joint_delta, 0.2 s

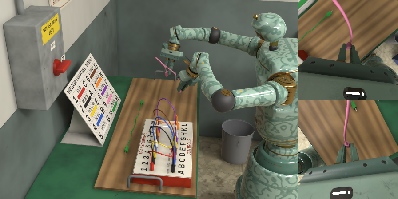R joints 109 31 -78 82 124 -96 9, 640 -107 137, 19 36 -91, 94 -34 6, 14. L joints 110 38 -80 114 106 -91 50, 557 77 137, 39 -32 -86, -78 -61 -13, 14. Torso joints 184. Base. Camera 514 1768 993, 10 -87 -48, -99 -12 1

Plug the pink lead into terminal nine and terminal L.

R459525537544456590497486 L469512512574389558602486 B500500500
